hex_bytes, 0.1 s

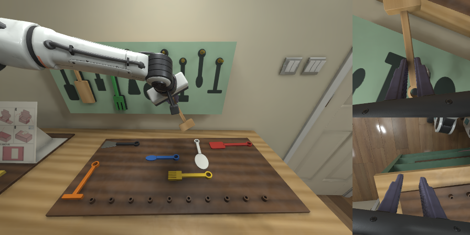R 394 307 88, 1 100 0, -96 1 27, 34. L -11 192 500, 11 59 80, -87 44 -20, 15. Base. Head 16 29. Camera 488, 0 48 88, 100 0 0

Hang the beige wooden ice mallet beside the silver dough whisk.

800800800800800800BC276A75C7B381271494AFFF800800800800800
